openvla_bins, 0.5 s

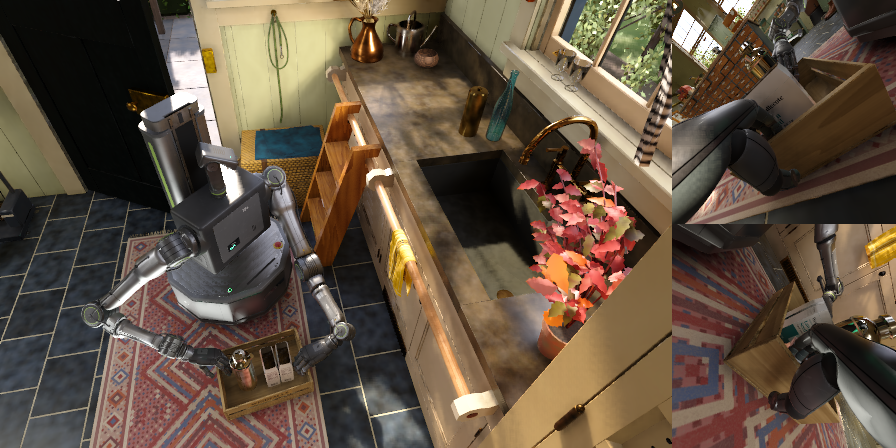R -497 629 1774, 27 87 42, 93 -34 11, 44, tips 18 24 148, 25 86 149, 5 86 149, -15 98 145, -32 105 130. L -131 608 1799, -27 80 54, 89 -1 46, 46, tips 18 -22 148, 25 -85 149, 4 -86 149, -15 -86 145, -32 -89 130. Camera 1798, 1 -69 -73

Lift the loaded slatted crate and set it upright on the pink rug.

126 97 94 143 121 120 146 128 119 129 128 137 128 128 137 128 128 135 128 127 135 126 128 100 97 128 128 128 151 128 137 128 128 118 128 128 117 128 128 117 128 128 118 128
